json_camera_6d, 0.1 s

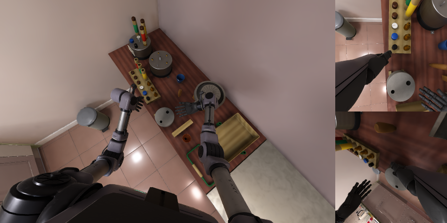R 67 -23 766, -96 16 -21, -20 10 98, 28, tips 55 104 74, 30 140 102, 5 153 102, -20 145 98, -44 120 89. L -127 -40 759, 82 33 47, 46 10 -88, 30, tips 56 -104 74, 30 -143 97, 5 -153 102, -20 -145 97, -44 -123 85. Base. Camera 1722, 0 -31 -95
{"right": {"position": [0.067, -0.023, 0.766], "rotation": [-0.175, -0.982, 0.066, -0.197, 0.101, 0.975], "gripper": 0.028, "thumb": [0.055, 0.104, 0.074], "index": [0.030, 0.140, 0.102], "middle": [0.005, 0.153, 0.102], "ring": [-0.020, 0.145, 0.098], "little": [-0.044, 0.120, 0.089]}, "left": {"position": [-0.127, -0.040, 0.759], "rotation": [0.336, -0.939, 0.072, 0.464, 0.098, -0.881], "gripper": 0.030, "thumb": [0.056, -0.104, 0.074], "index": [0.030, -0.143, 0.097], "middle": [0.005, -0.153, 0.102], "ring": [-0.020, -0.145, 0.097], "little": [-0.044, -0.123, 0.085]}, "base": [0.000, 0.000, 0.000]}

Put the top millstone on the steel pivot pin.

{"right": {"position": [0.067, -0.023, 0.766], "rotation": [-0.174, -0.982, 0.067, -0.197, 0.101, 0.975], "gripper": 0.028, "thumb": [0.055, 0.104, 0.074], "index": [0.030, 0.142, 0.098], "middle": [0.005, 0.153, 0.103], "ring": [-0.020, 0.145, 0.098], "little": [-0.044, 0.122, 0.085]}, "left": {"position": [-0.123, -0.027, 0.755], "rotation": [0.201, -0.977, 0.067, 0.400, 0.019, -0.916], "gripper": 0.030, "thumb": [0.056, -0.104, 0.074], "index": [0.030, -0.144, 0.097], "middle": [0.005, -0.153, 0.102], "ring": [-0.020, -0.145, 0.097], "little": [-0.044, -0.124, 0.084]}, "base": [0.000, 0.000, 0.000]}
